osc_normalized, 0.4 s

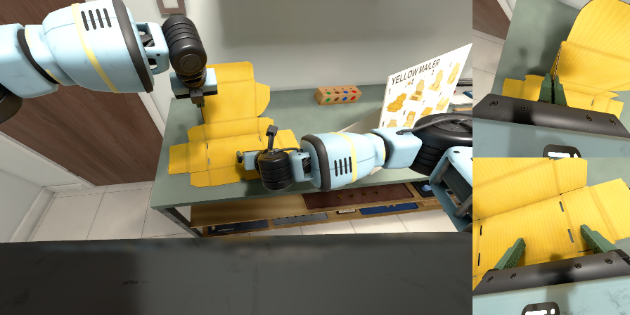R 510 -77 19, 73 8 -68, 10 -99 -1, 110. L 613 104 153, 43 7 -90, 18 -98 1, 3. Base. Head -1 55. Camera 179 -2 468, 57 -1 -82, -2 -100 0

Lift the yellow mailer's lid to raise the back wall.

[0.000, 0.000, 0.000, 0.000, 0.000, 0.000, -1.00, 0.002, 0.000, -0.011, -0.003, 0.021, 0.000, 0.28, 0.000, 0.000, 0.000, 0.000, 0.000]
